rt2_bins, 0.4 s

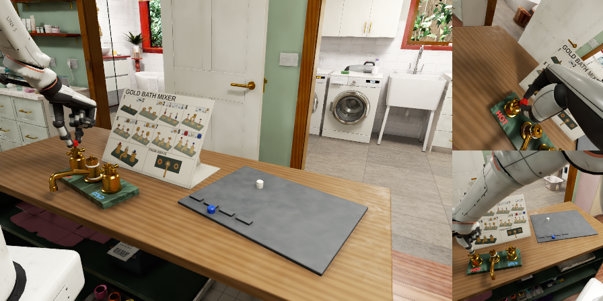R 683 188 138, 0 0 -100, 99 -17 0, 7, tips 21 45 176, 23 83 178, 9 64 90, -15 61 80, -31 59 73. Base. Camera -191 -369 464, 93 6 -36, 8 -100 2

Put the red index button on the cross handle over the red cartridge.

0 128 128 121 128 128 128 255 128 128 128 128 128 128 128 128 128 128 128 128 128 128 128 128 128 128
